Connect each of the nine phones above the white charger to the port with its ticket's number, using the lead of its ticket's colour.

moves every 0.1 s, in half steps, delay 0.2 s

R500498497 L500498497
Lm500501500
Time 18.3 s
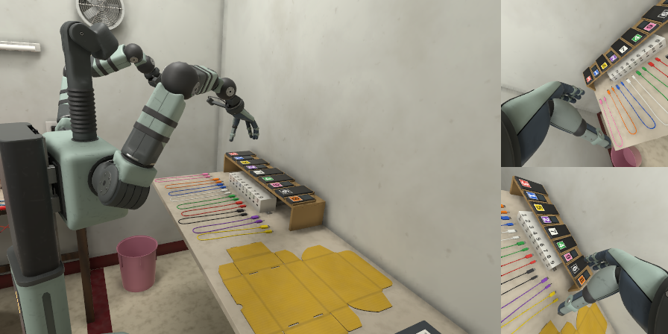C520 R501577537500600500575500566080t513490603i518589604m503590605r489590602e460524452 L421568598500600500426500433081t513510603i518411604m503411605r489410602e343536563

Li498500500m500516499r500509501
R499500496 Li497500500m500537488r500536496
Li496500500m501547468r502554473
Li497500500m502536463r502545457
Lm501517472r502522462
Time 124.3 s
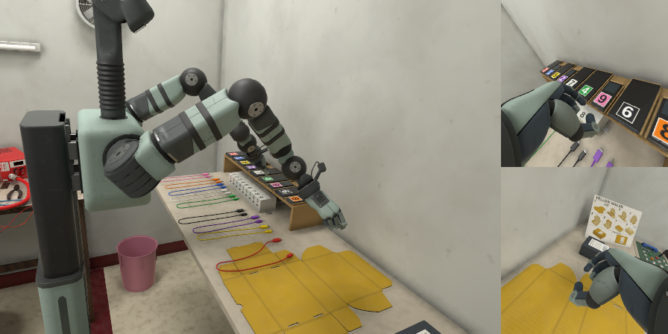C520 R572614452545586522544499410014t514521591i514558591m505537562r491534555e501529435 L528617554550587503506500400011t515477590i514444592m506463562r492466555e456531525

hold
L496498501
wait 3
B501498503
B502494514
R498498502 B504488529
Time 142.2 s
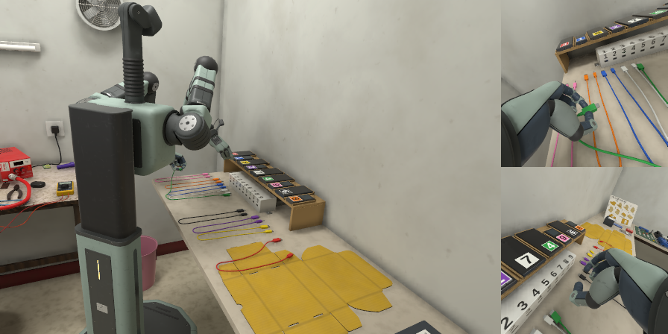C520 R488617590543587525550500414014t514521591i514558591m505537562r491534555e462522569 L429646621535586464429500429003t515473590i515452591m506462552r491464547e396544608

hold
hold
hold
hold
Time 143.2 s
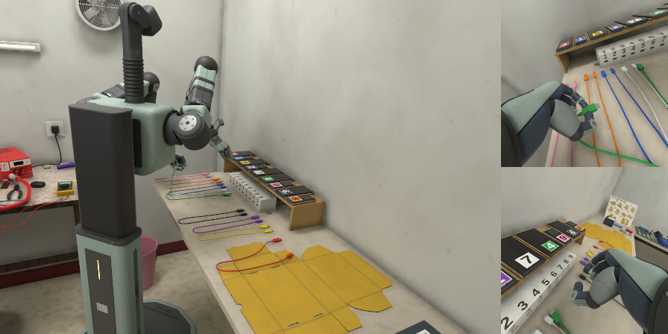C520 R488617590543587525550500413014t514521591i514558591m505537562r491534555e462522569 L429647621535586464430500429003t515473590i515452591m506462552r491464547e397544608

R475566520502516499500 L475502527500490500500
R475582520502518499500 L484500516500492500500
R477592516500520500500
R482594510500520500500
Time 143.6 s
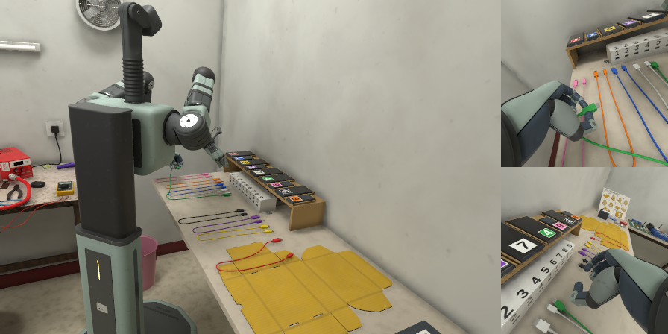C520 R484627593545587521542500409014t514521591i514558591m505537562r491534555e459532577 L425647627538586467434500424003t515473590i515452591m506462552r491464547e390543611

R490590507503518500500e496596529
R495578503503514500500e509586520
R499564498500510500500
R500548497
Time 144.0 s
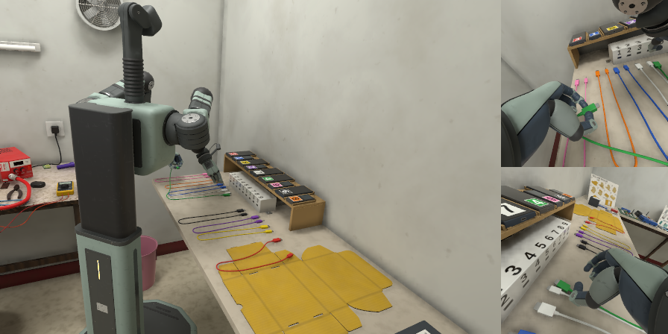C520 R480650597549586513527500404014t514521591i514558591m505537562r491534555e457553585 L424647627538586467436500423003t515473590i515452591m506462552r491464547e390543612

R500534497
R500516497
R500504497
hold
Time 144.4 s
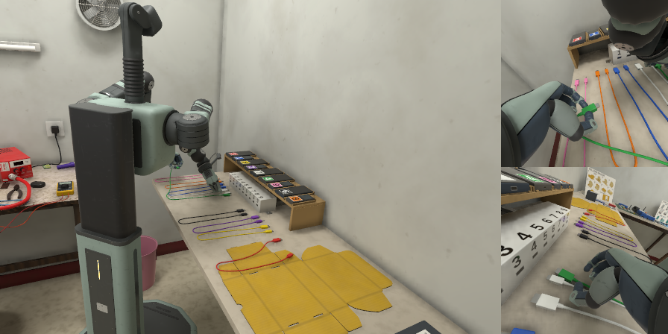C520 R480660596549587511524499403014t514521591i514558591m505537562r491534555e457565587 L424647627538586467436500423003t515473590i515452591m506462552r491464547e390543611

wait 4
L503498498
hold
hold
Lt501494497i501505497
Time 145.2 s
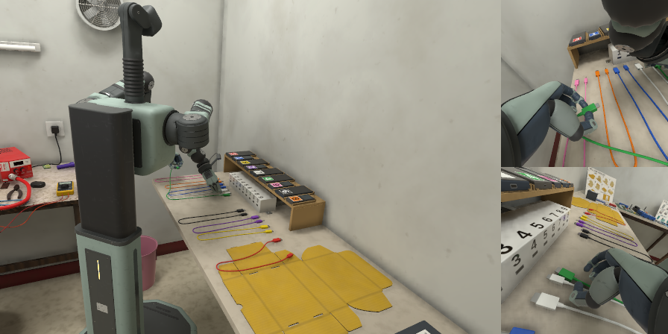C520 R480660597549587512524500403014t514521591i514558591m505537562r491534555e457565587 L424647627538586467436499423003t515473590i515452591m506462552r491464547e390543611

hold
R503500498
R509504499500498500500
R517510500501494502500
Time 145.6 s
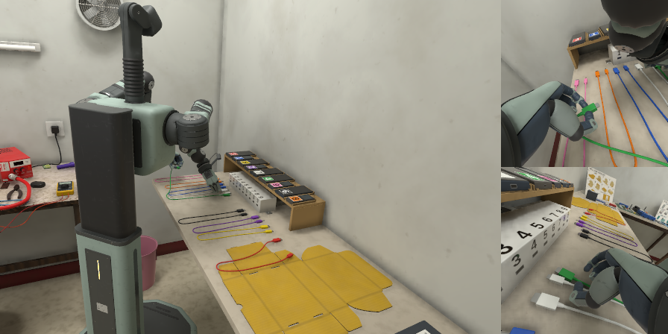C520 R480660597549587512524500403014t514521591i514558591m505537562r491534555e457565587 L424647627538586467436500423003t515473590i515452591m506462552r491464547e390543611

R523514501501494502500
R517514500500496500500
R510512500
R504510499
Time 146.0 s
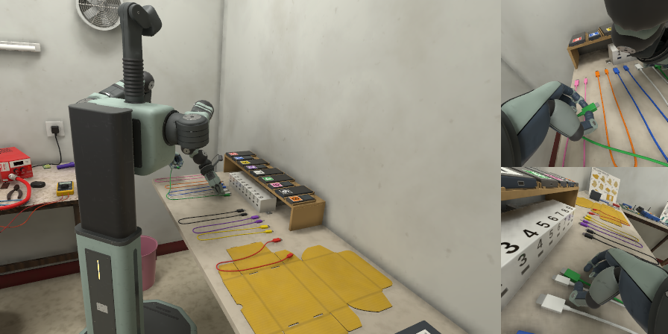C520 R483662597548587513527500404014t514521591i514558591m505537562r491534555e458566587 L424647627538586467436500423003t515473590i515452591m506462552r491464547e390543611

R500510497
R499508496
R500506497
hold
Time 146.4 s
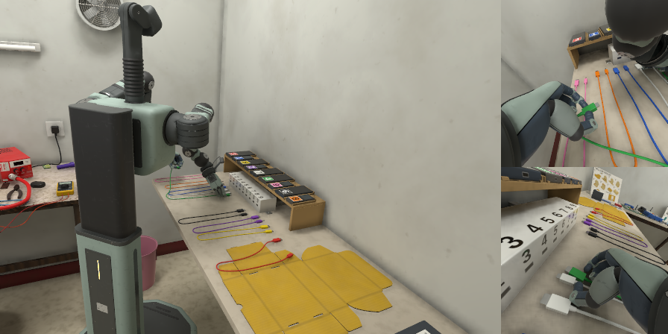C520 R485665597548587514528500404014t514521591i514558591m505537562r491534555e458569587 L424647627538586467436500423003t515473590i515452591m506462552r491464547e390543611

hold
Rt500501500i500498500
R500502497t501505500i501495500
hold
Ri500495500
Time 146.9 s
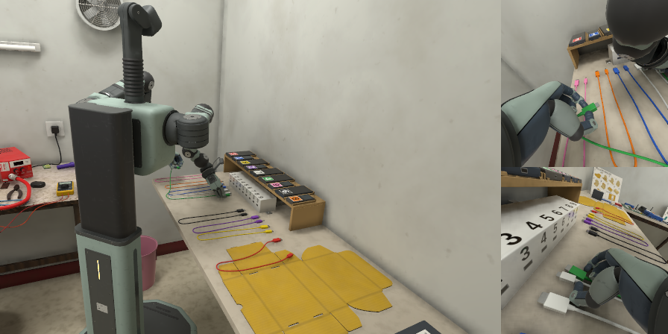C520 R484666597548587514528500404014t514521590i514558591m505537562r491534555e458570587 L424647627538586467436500423003t515473590i515452591m506462552r491464547e390543611

Rt499500499i500498499
Rt500506498i501493497m500500498r500500498
Rt500511495i502489494m500500497
Rt500512495i502488494r500500497
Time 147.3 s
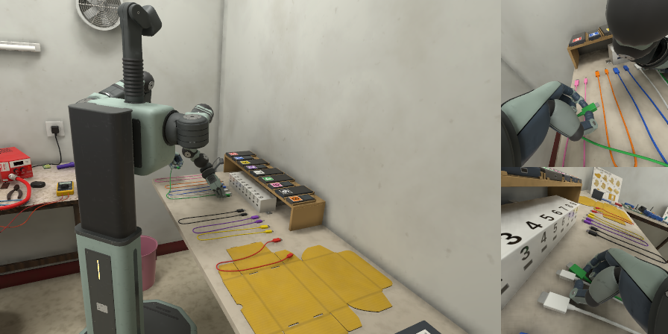C520 R484666597548587514528500404009t515524590i515554592m505537562r491534555e458570587 L424647627538586467436500423003t515473590i515452591m506462552r491464547e390543611

Rt501512495m500500497
Rt501512495r500500498
Ri503487494m500500497r500500498
Rr500500498
hold
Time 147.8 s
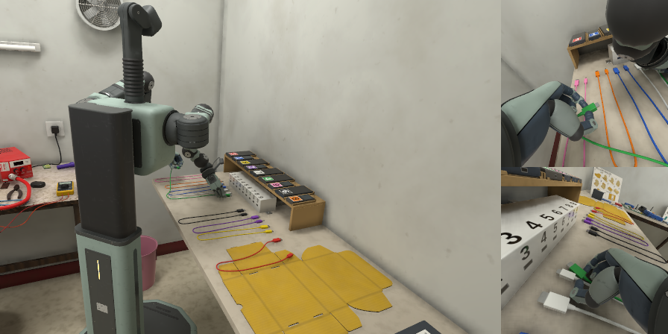C520 R484666598548587514528500404008t515524590i515554591m505537558r491534552e458570587 L424647627538586467436500423003t515473590i515452591m506462552r491464547e390543611

Rt500513494m500500498r500501498
Ri500486493m500500498r500501498
Rm500500498r500501498
Rm500501498r500501498
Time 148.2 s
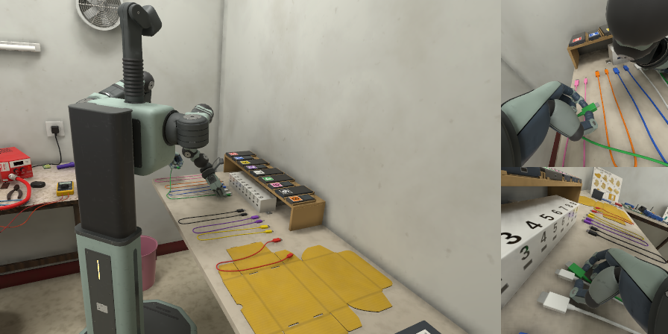C520 R484666597548587514528500404008t516524590i517554592m505537556r491534550e458570587 L424647627538586467436500423003t515473590i515452591m506462552r491464547e390543611

R500502497
R500498497r500501499
hold
hold
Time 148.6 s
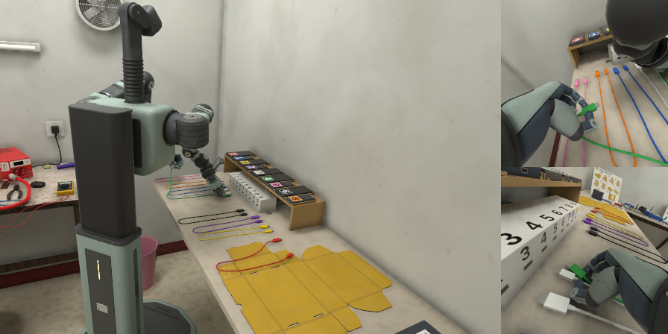C520 R485666597548586514528500404008t515524590i515554592m505538553r491535547e458570587 L424647627538586467436500423003t515473590i515452591m506462552r491464547e390543611

hold
hold
Rt501514494
hold
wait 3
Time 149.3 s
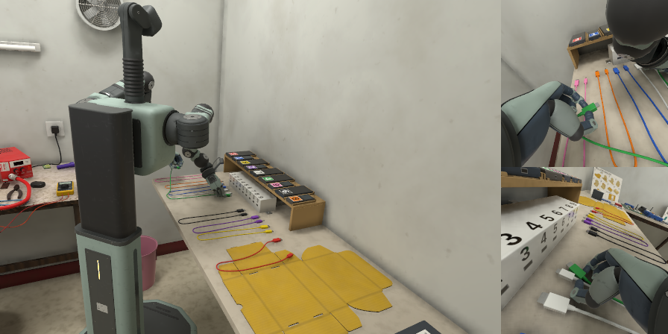C520 R484666597548587514528500404008t515525591i515553592m505538553r491536547e458569587 L424647627538586467436500423003t515473590i515452591m506462552r491464547e390543611

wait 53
R500496497t501510495i502490494m500499502r500500502
R500488497506500501500t500504498i501497498m500500505r500498505
R502480499511500502500t500499499i500502499m500499509r500499505
R503482508516500506500t500498500i500503500r500499505e535474498
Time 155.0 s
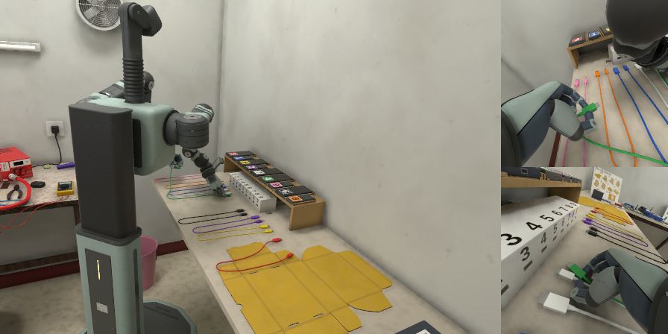C520 R484665597548587514528500404008t515525591i515553592m505538553r491536547e458569587 L424647627538586467436500423003t515473590i515452591m506462552r491464547e390543611

R501490516520500508500t499497500i499504500r500499504e539484497
R502502513515500504500r500499503e523498498
R502510503t500499500i500501500e503512500
R500510497e498512501
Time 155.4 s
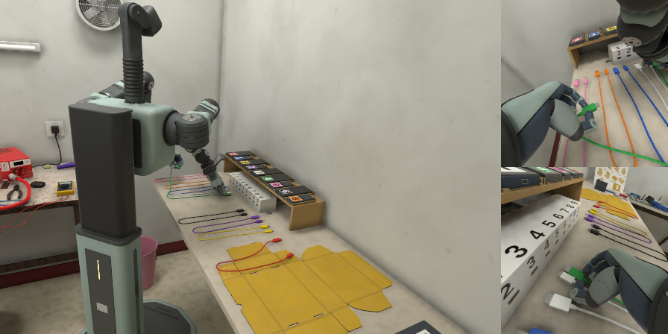C520 R485662600545586524528512405009t515524590i515555591m505537562r491534554e465563587 L424647627538586467436500423003t515473590i515452591m506462552r491464547e390543611

Ri500500501e503508500
R504504492
R508504487i499500502
R510502483
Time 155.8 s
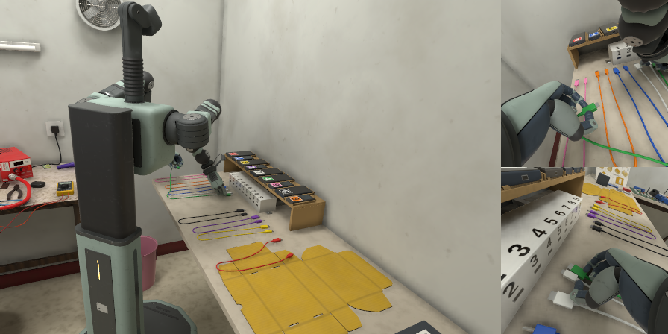C520 R485663600545585526527514405010t515523590i515555590m505537562r491534555e466564587 L424647627538586467436500423003t515473590i515452591m506462552r491464547e390543611

R511502480i499502503
R509502479i499503502
R509500481
R505498489i500500499
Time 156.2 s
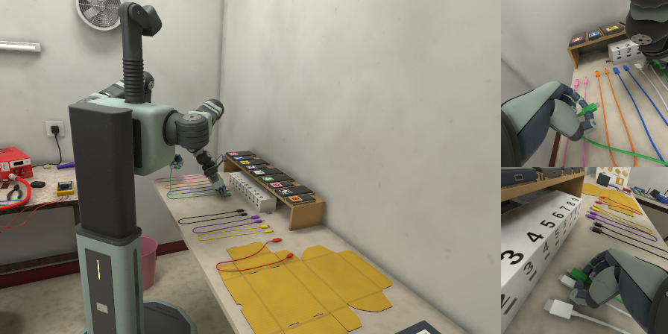C520 R487664598545586526528514405010t515523590i515554591m505537562r491534555e469564586 L424647627538586467436500423003t515473590i515452591m506462552r491464547e390543611

R503496493
R501488494
R498480494497502500500
R489482488490508497500
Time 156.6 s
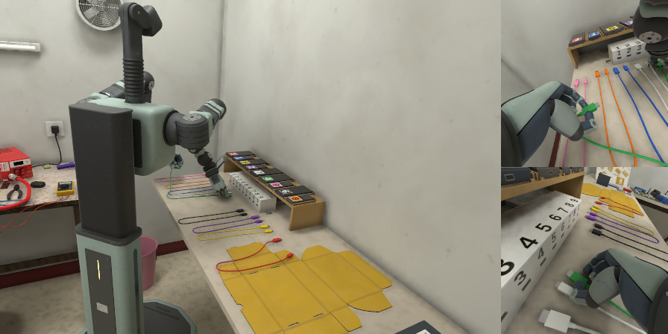C520 R488664595545586526528514405011t515523590i514556592m505537562r491534555e471563586 L425647627538586467436500423003t515473590i515452591m506462552r491464547e390543611

R479488483485516496500e465508505
R475494481483518497500
R480496485486514498500
R490498490492508499500
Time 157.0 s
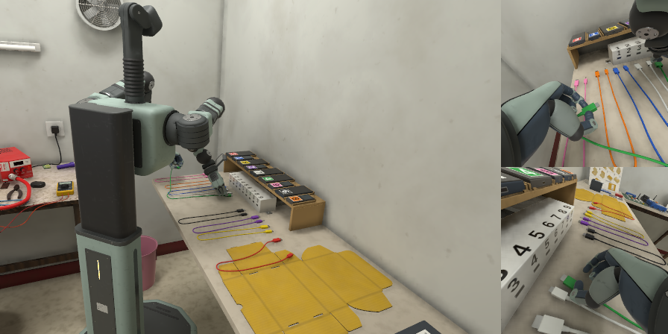C520 R486661593548586517522508403010t515523590i514556592m505537562r491534555e468562586 L425647627538586467436500423003t515473590i515452591m506462552r491464547e390543611

hold
R500500497
hold
Ri500499500
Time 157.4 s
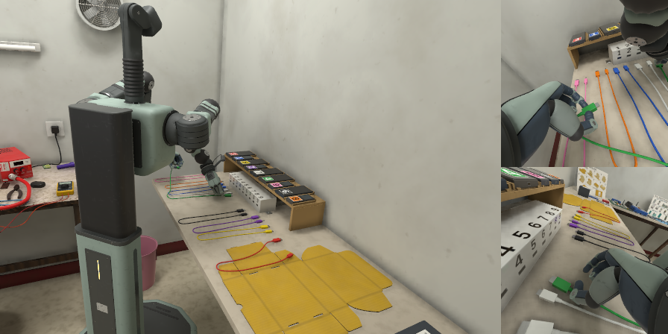C520 R483660591549587508515501401010t515523590i514556592m505537562r491534555e465564587 L424647627538586467436500423003t515473590i515452591m506462552r491464547e390543611

R505502504500496500500t500501500
R511506512500492500500
R514510520500490500500
R516512523500490500500
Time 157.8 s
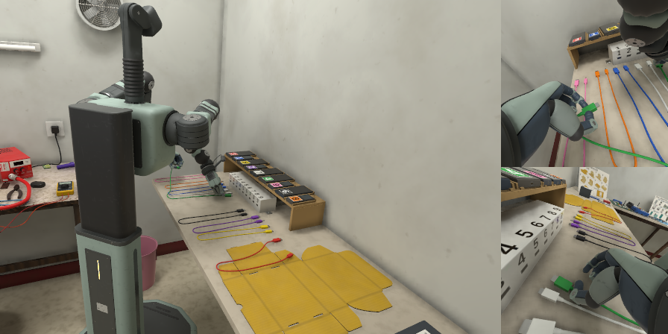C520 R484661592549587509517500401010t515523590i514555592m505537562r491534555e464565587 L424647627538586467436500423003t515473590i515452591m506462552r491464547e390543611

R511514516500494500500
R506514505
R502510496
R501504492
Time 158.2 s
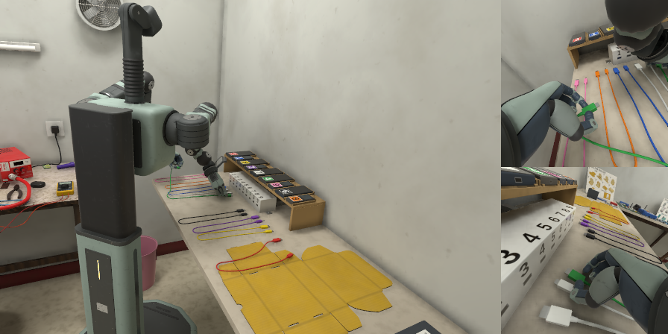C520 R487664596549587511522500403009t515524590i514555592m505537562r491534555e462568587 L424647627538586467436499423003t515473590i515452591m506462552r491464547e390543611

R502504489
R502506489
R503506490
R501506492
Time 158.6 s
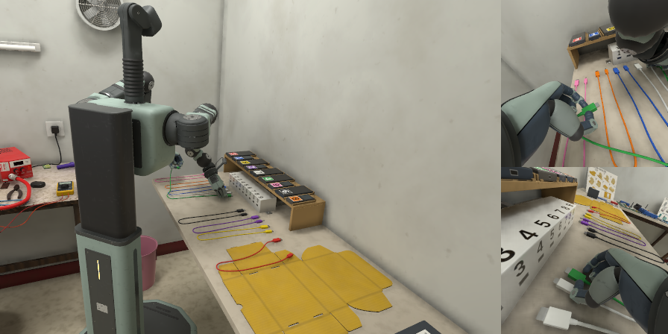C520 R487665595549586512522500403009t515524590i514555592m505537562r491534555e462569587 L424647627538586467436500423003t515473590i515452591m506462552r491464547e390543611

Rt499499501
hold
Rt498499501
Rt499503500i501496500
Rt499505500i501495500
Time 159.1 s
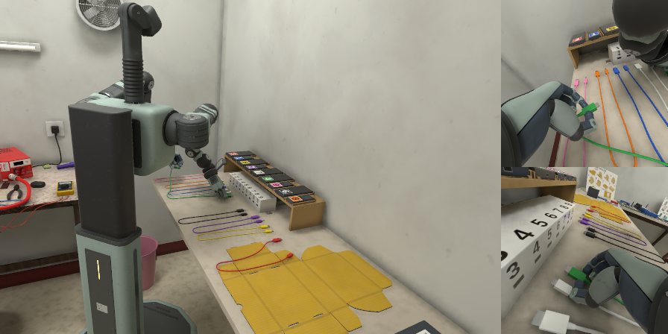C520 R487666594549586512522501403009t515524590i514555592m505537562r491534555e463569587 L424647627538586467436500423003t515473590i515452591m506462552r491464547e390543611

Ri500495500
Rt499500500i500499500
Rt500503498i501495497m500500499
Rt500509496i502490495m500500497r500500498
Rt501513494i503487493
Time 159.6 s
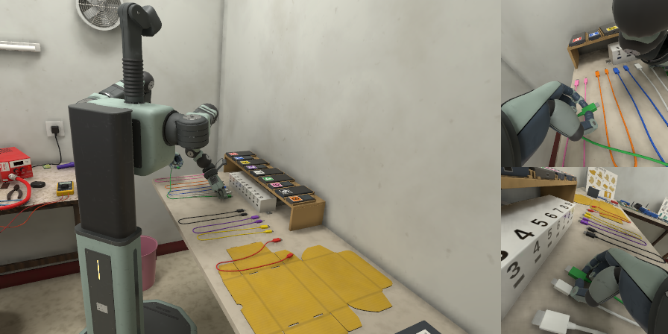C520 R487666594549586512522501403005t515526591i515552592m505537562r491534555e463569587 L424647627538586467436500423003t515473590i515452591m506462552r491464547e390543611

Rm500500497r500500497
Rm500500497
Rr500500498
R500504497t502513494i493490494m500500497r500500498
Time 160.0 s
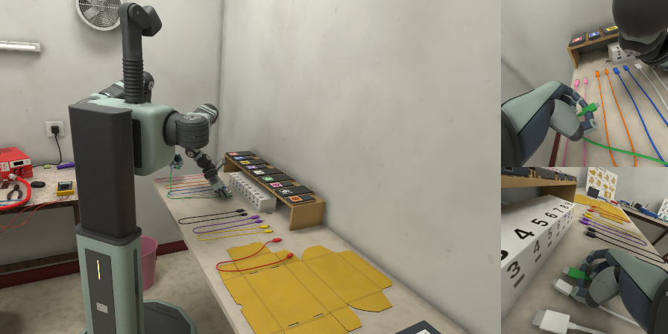C520 R487666594549586512522501403004t515526590i523550592m505537559r491534553e463569587 L424647627538586467436500423003t515473590i515452591m506462552r491464547e390543611

hold
Ri495488493m500500498r500500498
Rt502513494m500500498r500501498
hold
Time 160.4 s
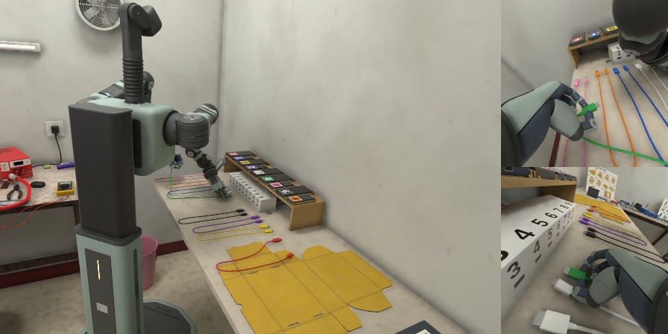C520 R487666594549586512522501403004t514527590i517551592m505537556r491534551e463569587 L424647627538586467436500423003t515473590i515452591m506462552r491464547e390543611

hold
Ri500486492m500501499r500501498
hold
hold
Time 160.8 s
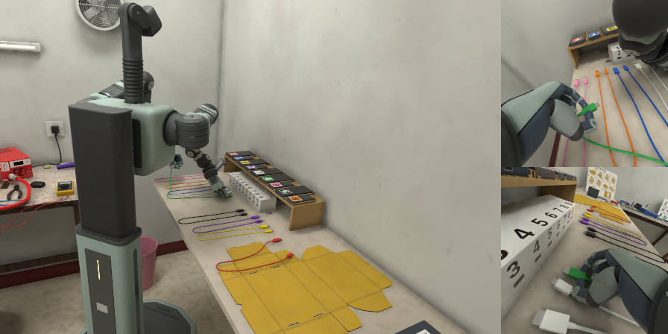C520 R487666594549586512522501403004t514527590i518550592m505537554r491535549e463569587 L424647627538586467436500423003t515473590i515452591m506462552r491464547e390543611

hold
R500488497 L504488509
R500470497 L509476520
R500448497500498500500t502512494i503488493r500501500 L513462532
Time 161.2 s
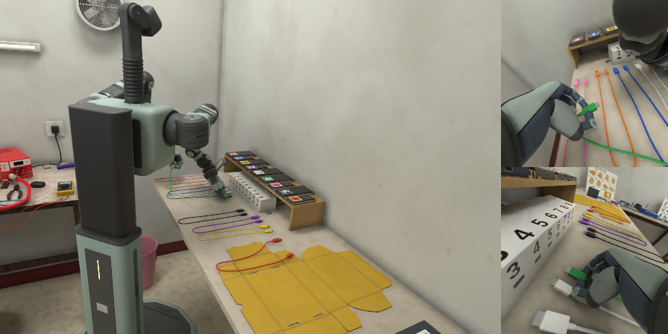C520 R487666594549586512522501403005t514526590i515551592m505538553r491535547e463569587 L424647627538586467436500423003t515473590i515452591m506462552r491464547e390543611

R494430495500496500500t501508497i502491496m500500499 L514450541
R476420490500492500500t501507497i501493496 L515448546
R461426483498490501500 L517450545
R460460484497488500500 L514456537
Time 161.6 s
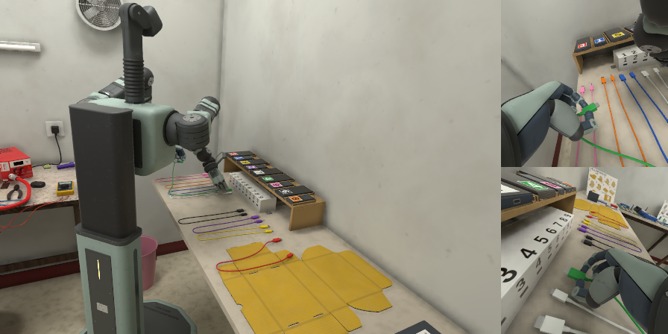C520 R487655594548587513524500403004t514527590i518550593m505538553r491536547e465559586 L427639634538586467436500424003t515473590i515452591m506462552r491464547e390538609

R473500492499490498500 L510466528
R503532505500494500500 L506482515
R533550516498496501500
R539550517
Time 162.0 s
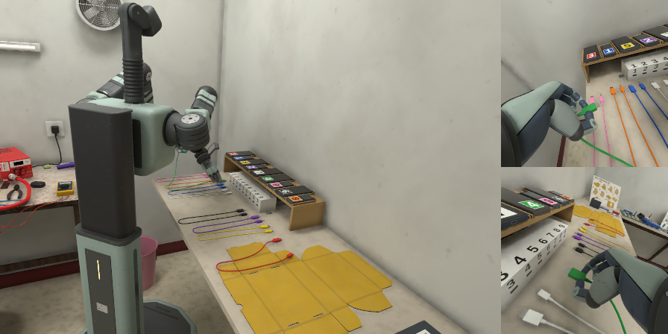C520 R479647592547587516532499405005t514526590i515551592m505538552r491536547e461551585 L430630643538586467436499423003t515473590i515452591m506462552r491464547e389534607

R534540513i501492496
R523528508t500507497
R515518504
R508508501
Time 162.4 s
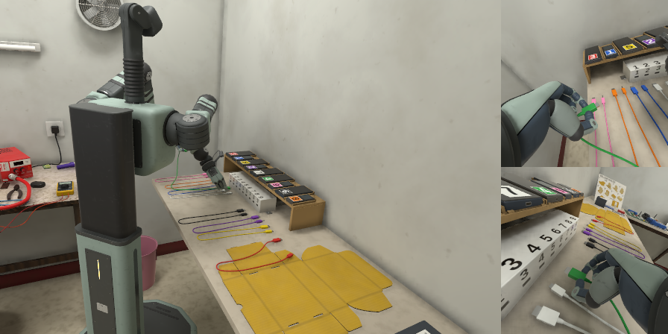C520 R486657596547587515534499406005t514526591i515551592m505538552r491536547e462560586 L430630644538586467436499423003t515473590i515452591m506462552r491464547e388533607

hold
R500500497
hold
hold
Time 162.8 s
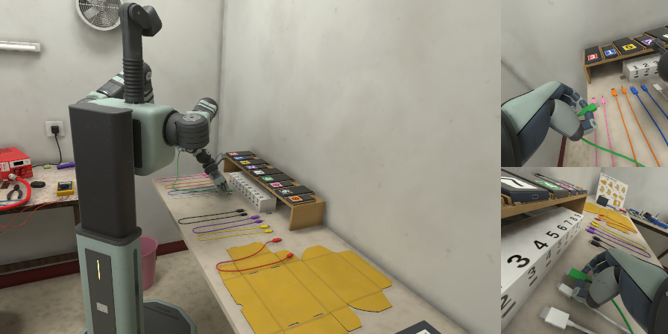C520 R488659597547587516534499406005t514526591i515550592m505538552r491536547e462563587 L430629644538586467436500423003t515473590i515452591m506462552r491464547e389533606

R504498499502498499500
R508498501502496499500
R511498502502496499500
R511500502500496497500
R511500502500494497500
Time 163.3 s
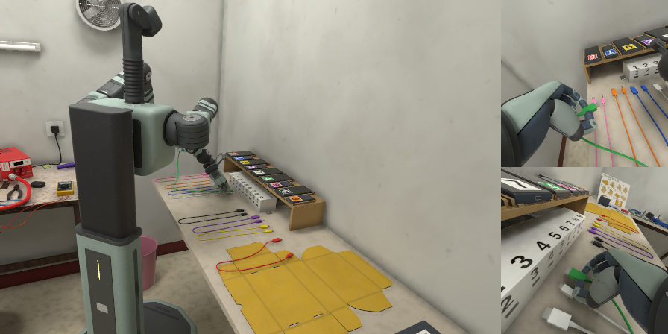C520 R489659597547587517536499407005t514526590i515550592m505538552r491536547e463563587 L430629644538586467436500423003t515473590i515452591m506462552r491464547e389533607

R511498502
R511498502500496497500
R511498502500494497500
R511500502
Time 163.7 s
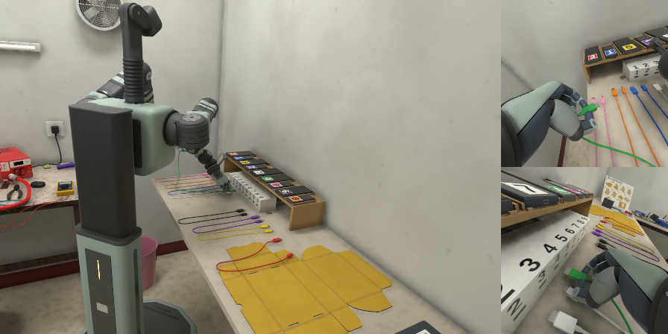C520 R491660598548586519538499408005t514526590i515550592m505538552r491536547e463563587 L430629644538586467436500423003t515473590i515452591m506462552r491464547e389533607

R511500502502496499500
R511498502t499507497
R508498501
R507498503
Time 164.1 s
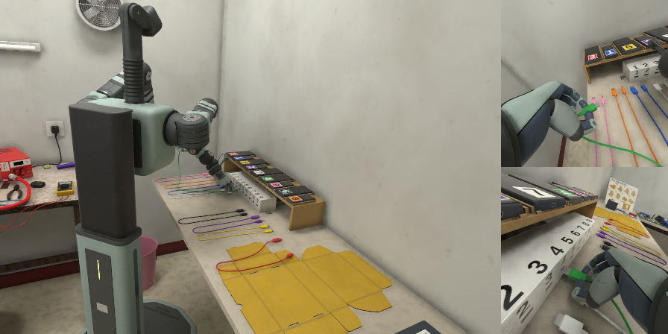C520 R494660599548585521542499409005t514526590i515550592m505538552r491536547e463563587 L430629644538586467436500423003t515473590i515452591m506462552r491464547e389533607

R506498501
R503496500
R501496502
R502496503
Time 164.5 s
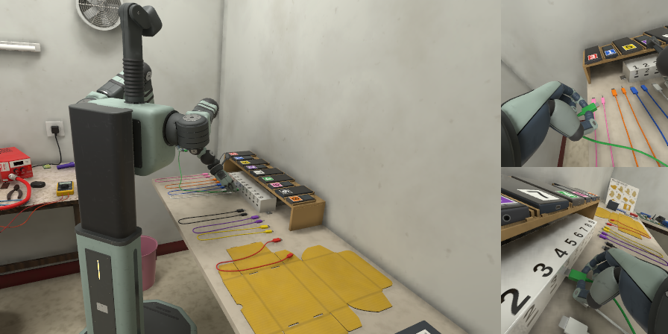C520 R496659600548585521542499409005t511527590i515551593m505538552r491536547e463563587 L430629644538586467436500423003t515473590i515452591m506462552r491464547e389533607

R502496503
R502500503t502508497i502491495
Rt504509496i502490494
R504504499t505511496i502489494
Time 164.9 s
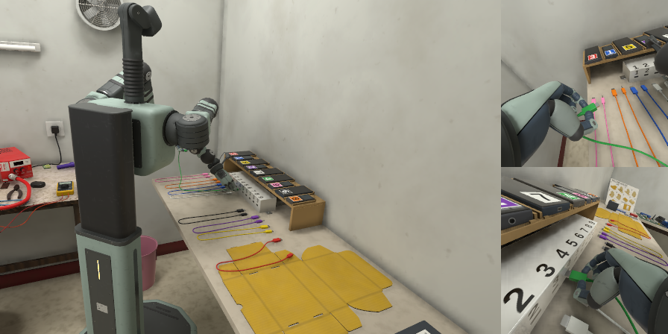C520 R495659601548585521542499409005t511527590i515551593m505538552r491536547e463563587 L430629644538586467436500423003t515473590i515452591m506462552r491464547e389533607

R504504499t505512495i503488493
Rt505513494i503487492
Rt504513494i501486492
R506500501t504513494
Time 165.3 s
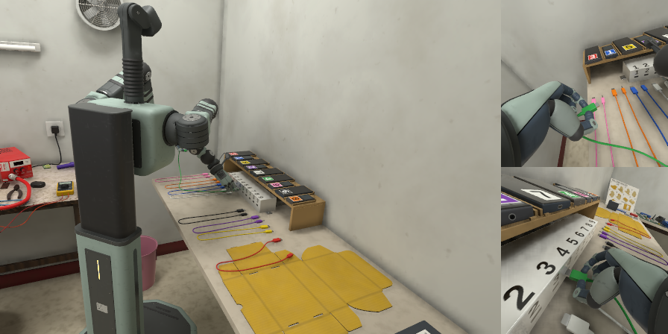C520 R495660601548585521542499409004t512527590i519550592m505538552r491536547e463564587 L430629644538586467436500423003t515473590i515452591m506462552r491464547e388533607

hold
hold
hold
hold
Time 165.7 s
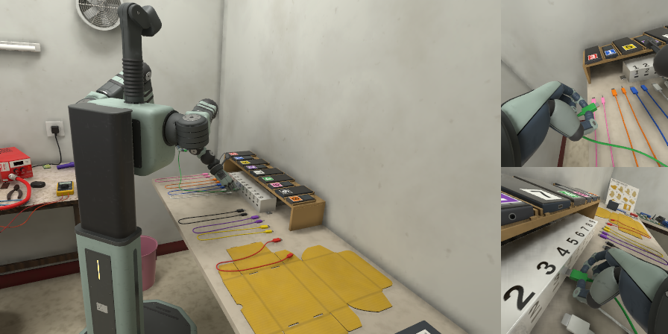C520 R495660601548585521542499409004t512527590i518550593m505538552r491536547e463564587 L430629644538586467436500423003t515473590i515452591m506462552r491464547e388533607

hold
R504498495
R506496491
R505500489500500500500
R504502492
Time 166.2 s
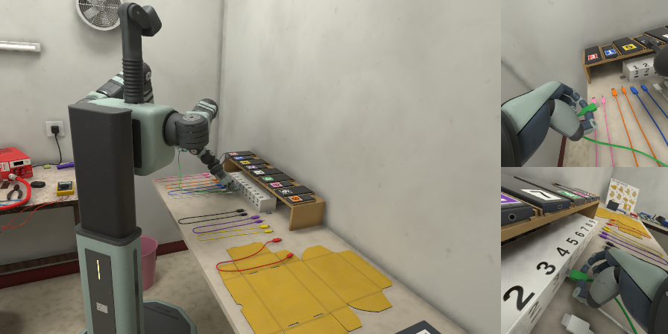C520 R495660601548585521542499409004t512527590i518550593m505538552r491536547e463564587 L430629644538586467436500423003t515473590i515452591m506462552r491464547e388533607

R502502496
R502498499
R500498500
R500496503
